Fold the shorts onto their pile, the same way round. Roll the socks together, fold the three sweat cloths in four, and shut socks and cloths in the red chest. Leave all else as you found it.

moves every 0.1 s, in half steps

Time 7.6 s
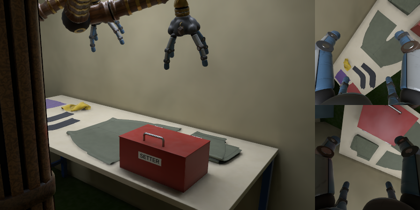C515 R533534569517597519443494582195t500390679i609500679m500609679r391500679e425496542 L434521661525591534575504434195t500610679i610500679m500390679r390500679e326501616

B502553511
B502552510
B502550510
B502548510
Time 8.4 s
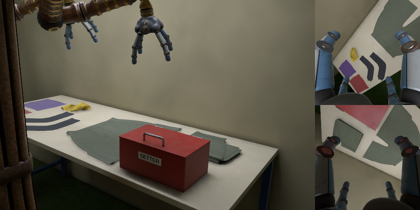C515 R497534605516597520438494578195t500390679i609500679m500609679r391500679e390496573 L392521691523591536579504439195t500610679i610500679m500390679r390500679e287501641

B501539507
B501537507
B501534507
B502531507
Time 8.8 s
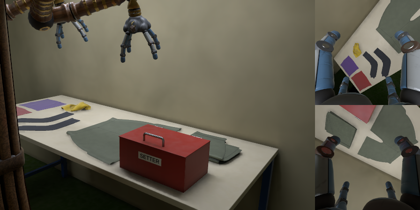C515 R482533618516597520437494577195t500390679i609500679m500609679r391500679e376496584 L375521702522591536580504441195t500610679i610500679m500390679r390500679e271501650

B502528506
L503498495 B501526505
B501523504
B501519504
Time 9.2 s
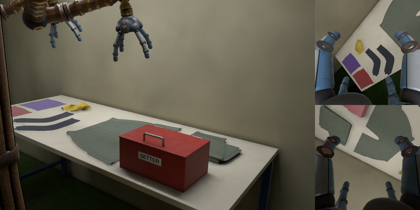C515 R473534627515597521436494576195t500390679i609500679m500609679r391500679e366496592 L365521709522591536581504442195t500610679i610500679m500390679r390500679e260501656

B501516503
B500513503
B500510502
B500506501
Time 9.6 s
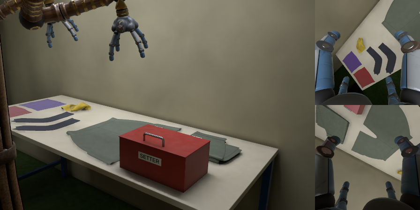C515 R468533631515597521435494576195t500390679i609500679m500609679r391500679e360496596 L359521713521591537582504442195t500610679i610500679m500390679r390500679e255501659

hold
hold
hold
hold
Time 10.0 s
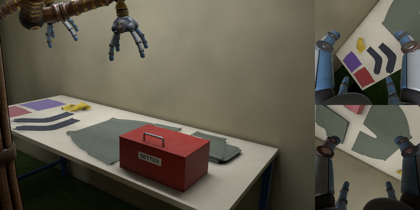C515 R468534631515597521435494576195t500390679i609500679m500609679r391500679e360496596 L359521713521591537582504442195t500610679i610500679m500390679r390500679e254501659

hold
hold
hold
hold
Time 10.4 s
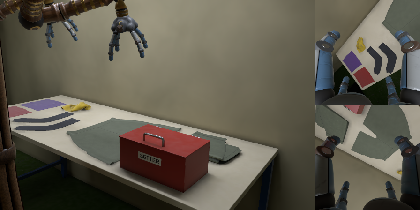C515 R467533631515597521435494576195t500390679i609500679m500609679r391500679e360496596 L359521713521591537582504442195t500610679i610500679m500390679r390500679e254501659

hold
hold
Li503500499r497500499
L499498496i514500494r486500494
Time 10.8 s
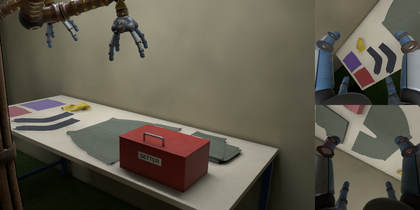C515 R468534631515597521435494576195t500390679i609500679m500609679r391500679e360496596 L359521713521591537582504442195t500610679i611500678m500390679r389500678e254501659

Li520500491r480500491
Li524500487r476500487
Li517500489r483500489
Li516500488r484500488
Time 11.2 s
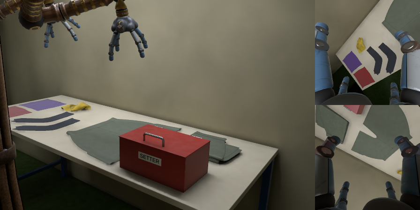C515 R468533631515597521435494576195t500390679i609500679m500609679r391500679e360496596 L359521713521591537582504442195t500610679i636500666m500390679r364500666e254501659

Li512500491r488500491
hold
hold
Ri504500499r496500499
Ri514500494r486500494
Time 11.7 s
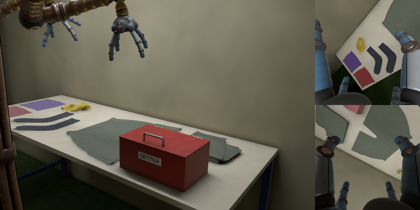C515 R468534631515597521435494576195t500390679i610500679m500609679r390500679e360496596 L359521713521591537582504442195t500610679i646500658m500390679r354500658e254501659

Ri521500489r479500489
Ri524500486r476500486
Ri519500488r481500488
Ri513500491r487500491
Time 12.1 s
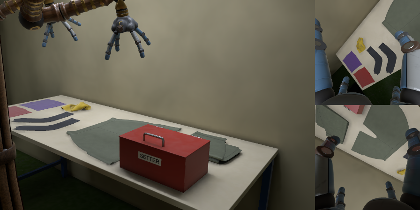C515 R468534631515597521435494576195t500390679i635500666m500609679r365500666e360496596 L359521713521591537582504442195t500610679i646500658m500390679r354500658e254501659

Ri509500494r491500493
Ri507500495r493500495
Ri505500496
Ri499500501r501500501
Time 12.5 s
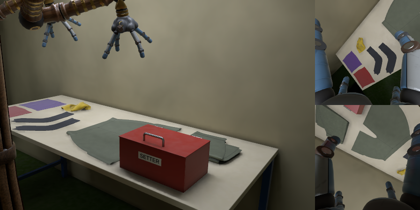C515 R468534631515597521435494576195t500390679i645500658m500609679r355500658e360496596 L359521713521591537582504442195t500610679i646500658m500390679r354500658e254501659

Ri488500509r512500509
Ri481500514r524500516
Ri474500516r530500517
Ri475500513r525500513
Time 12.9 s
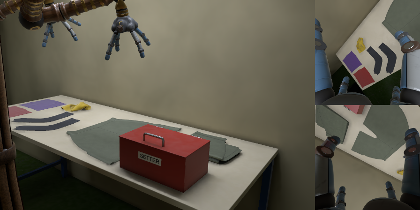C515 R468534631515597521435494576195t500390679i628500671m500609679r375500672e360496596 L359521713521591537582504442195t500610679i646500658m500390679r354500658e254501659

Ri482500507
Ri491500503r506500502
hold
Rt500501500i498500500m500499500r502500500 Lt500499500m500501500
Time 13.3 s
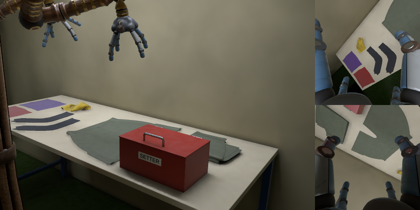C515 R468534631515597521435494576195t500390679i610500679m500609679r390500679e360496596 L359521713521591537582504442195t500610679i646500658m500390679r354500658e254501659

R503512483498506502500t500507500i493500500m500494500r507500500 L505516483497506505500t500493500m500507500
R508532464497516507500t500512500i488500500m500488500r512500500 L510540464493516509500t500488500m500512500
R510542452495522509500t500511500i489500500m500489500r512500500 L513552455492520511500t500489500m500511500
R512544449495524509500t500508500i489500500m500489500r511500500 L515554453490522512500t500491500m500511500
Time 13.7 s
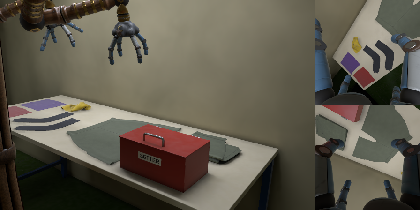C515 R469541624513598516445493583175t500402679i597500679m500597679r403500679e361498595 L361530706519594529574506433175t500598679i646500658m500402679r354500658e255502659

R512544449495524509500t500505500i489500500m500489500r511500500e509504503 L514556451490522512500t500494500m500511500
R510544452495522509500t500505500i489500500m500489500r511500500 L513556453490520514500t500495500m500511500e527540492
R508542452495522509500t500506500i489500500m500489500r511500500 L513556453490520514500t500495500m500511500e533548491
R510542452495522507500t500507500i489500500m500489500r511500500 L515556453488522512500t500493500m500511500e526530496
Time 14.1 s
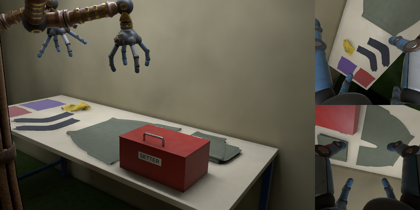C515 R471551614509599511461493592155t500409679i585500679m500585679r416500679e363499596 L364544696514597519561507421155t500590679i646500658m500415679r354500658e259510657

R510544452495522507500t500508500i489500500m500489500r511500500 L515554453488522512500t500492500m500511500e519512503
R510544452495522509500t500508500i489500500m500489500r511500500 L515554453490520514500t500492500m500511500
R508530464495516507500t500509500i489500500m500489500r512500500 L509538466493514509500t500492500m500511500
Rt500509500i488500500m500489500r512500500 L504514485t500492500m500512500
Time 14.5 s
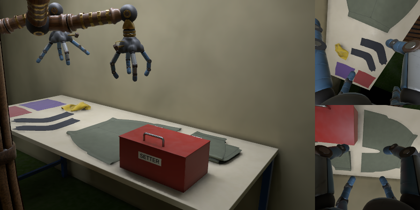C515 R473559606505600507475494597132t500420679i572500679m500572679r429500679e367502596 L366554688508599512550506413132t500580679i646500658m500428679r354500658e263512657

Rt500509500i488500500m500488500r512500500 Lt500492500m500512500
Rt500509500i488500500m500488500r512500500 Lt500492500m500512500
Rt500509500i488500500m500488500r512500500 Lt500492500m500512500
Rt500511500i488500500m500487500r512500500 Lt500490500m500512500
